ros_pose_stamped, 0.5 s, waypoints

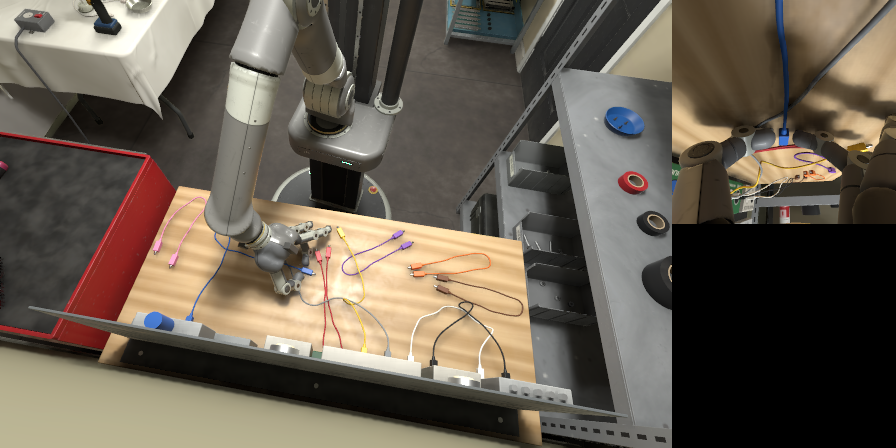R 506 80 857, -4 50 -87, -100 2 5, 20, tips 0 -23 158, 30 126 156, 0 21 160, -30 119 162. Base. Camera 760 216 1666, -45 -11 -89, -30 95 3
pose: {position: {x: 0.5065, y: 0.0804, z: 0.8573}, orientation: {x: -0.673, y: 0.693, z: 0.199, w: 0.165}}
gripper: {position: 0.0201}
thumb: {thumb_x: 0.0000, thumb_y: -0.0227, thumb_z: 0.1579}
index: {index_x: 0.0303, index_y: 0.1259, index_z: 0.1558}
middle: {middle_x: 0.0000, middle_y: 0.0207, middle_z: 0.1603}
ring: {ring_x: -0.0303, ring_y: 0.1189, ring_z: 0.1620}
base: {forward: 0.0000, left: 0.0000, turn_left: 0.000}

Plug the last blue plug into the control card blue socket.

pose: {position: {x: 0.5065, y: 0.0809, z: 0.8556}, orientation: {x: -0.674, y: 0.692, z: 0.197, w: 0.169}}
gripper: {position: 0.0090}
thumb: {thumb_x: 0.0000, thumb_y: -0.0176, thumb_z: 0.1579}
index: {index_x: 0.0303, index_y: 0.1242, index_z: 0.1576}
middle: {middle_x: 0.0000, middle_y: 0.0139, middle_z: 0.1603}
ring: {ring_x: -0.0303, ring_y: 0.1244, ring_z: 0.1565}
